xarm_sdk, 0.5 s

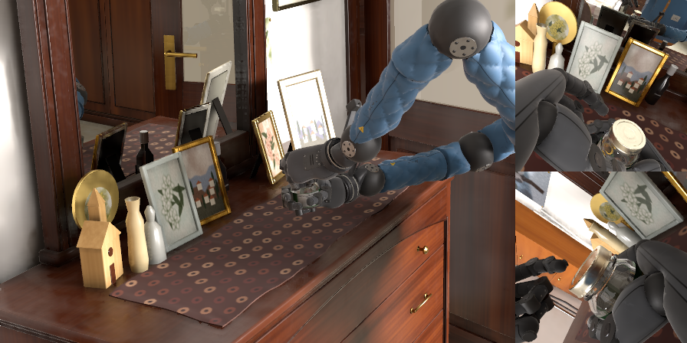R 529 307 112, -28 96 4, 96 29 -8, 18, tips 15 30 120, 26 75 125, 6 54 119, -14 43 56. L 512 309 172, 36 -72 -59, -87 -48 6, 37, tips 17 -10 123, 27 -82 125, 6 -44 75, -13 -40 67. Camera -296 1725 688, 52 -80 -30, -84 -53 -5
right.set_servo_cartesian([528.7, 306.8, 111.9, -64.6, -85.1, -8.8])
right.set_gripper_position(159)
right.move_thumb(14.6, 29.8, 120.1)
right.move_index(26.1, 74.7, 124.7)
right.move_middle(5.6, 53.9, 119.4)
right.move_ring(-13.6, 42.8, 56.3)
left.set_servo_cartesian([512.1, 309.2, 171.6, 174.4, -53.5, -56.7])
left.set_gripper_position(324)
left.move_thumb(17.0, -10.0, 123.5)
left.move_index(26.8, -82.4, 124.9)
left.move_middle(5.6, -43.8, 75.4)
left.move_ring(-13.1, -40.0, 66.9)

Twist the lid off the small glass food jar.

right.set_servo_cartesian([530.7, 308.6, 111.6, -64.4, -85.0, -10.9])
right.set_gripper_position(26)
right.move_thumb(16.8, 58.0, 110.1)
right.move_index(25.8, 68.9, 124.3)
right.move_middle(5.6, 45.2, 116.2)
right.move_ring(-13.7, 42.7, 56.6)
left.set_servo_cartesian([512.7, 308.1, 156.9, 160.6, -58.8, -32.1])
left.set_gripper_position(327)
left.move_thumb(17.1, -10.3, 123.6)
left.move_index(27.3, -82.2, 125.0)
left.move_middle(5.6, -43.6, 74.9)
left.move_ring(-13.1, -40.0, 67.0)
